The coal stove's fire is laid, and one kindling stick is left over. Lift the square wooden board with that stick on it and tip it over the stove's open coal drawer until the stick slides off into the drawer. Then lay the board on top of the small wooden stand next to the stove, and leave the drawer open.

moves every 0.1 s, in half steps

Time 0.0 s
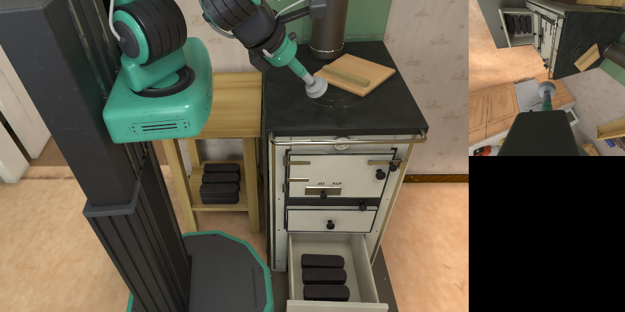C543 R536596395553577535492464593040e456487407

R502500498
R502500500498498500500
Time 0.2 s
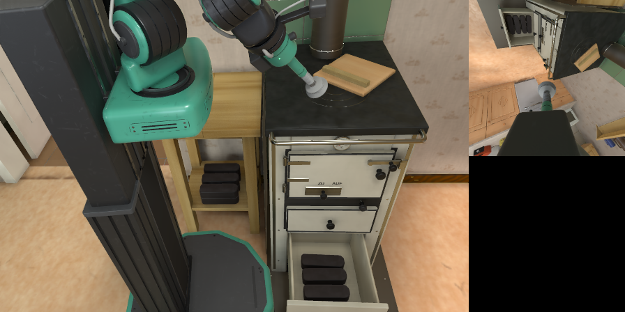C543 R536596395553577535492464593040e456487407

R503502504496494499500
R508504513487484496500
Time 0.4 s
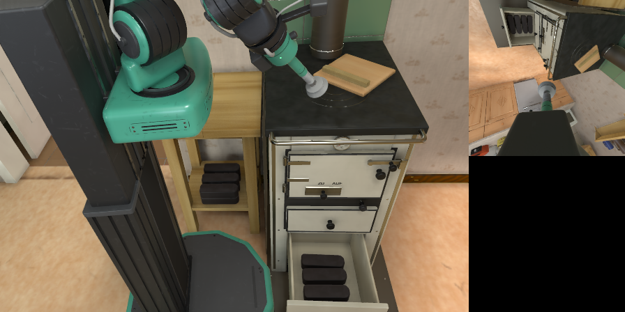C543 R537597396553578535489466593040e456487407

R516508521479470494500
R527514534466452490500
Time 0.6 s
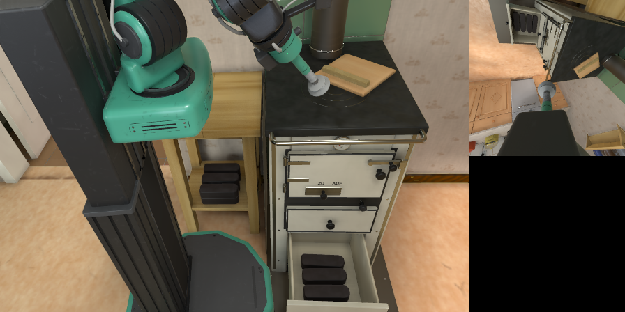C543 R538598399550580534476475594040e456487406

R533518545457438488500
R537520554452430484500
